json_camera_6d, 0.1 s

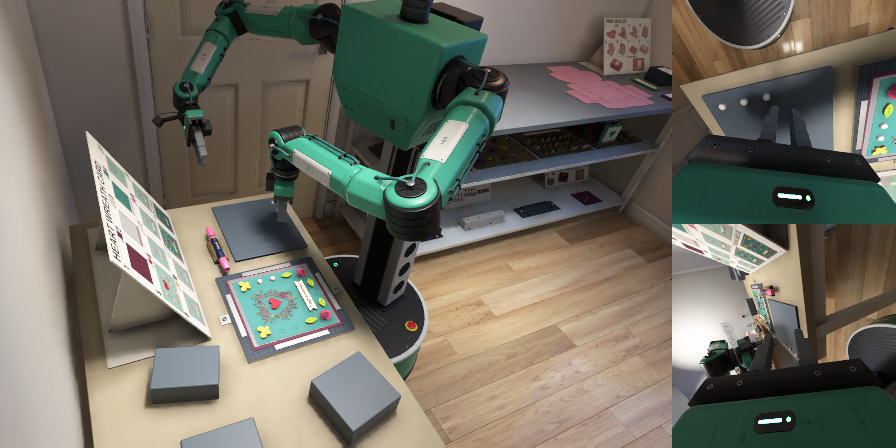R -366 -183 1318, 32 89 -33, -30 43 85, 31. L -139 -26 1234, -14 78 62, 5 63 -78, 18. Base. Camera 1666, 14 -78 -62
{"right": {"position": [-0.366, -0.183, 1.318], "rotation": [-0.896, 0.176, -0.407, -0.302, 0.430, 0.851], "gripper": 0.031}, "left": {"position": [-0.139, -0.026, 1.234], "rotation": [0.989, 0.080, 0.124, 0.047, 0.626, -0.778], "gripper": 0.018}, "base": [0.000, 0.000, 0.000]}

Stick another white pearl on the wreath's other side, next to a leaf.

{"right": {"position": [-0.366, -0.183, 1.318], "rotation": [-0.896, 0.174, -0.408, -0.303, 0.429, 0.851], "gripper": 0.031}, "left": {"position": [-0.135, -0.038, 1.262], "rotation": [0.987, 0.154, 0.038, -0.066, 0.618, -0.783], "gripper": 0.018}, "base": [0.000, 0.000, 0.000]}
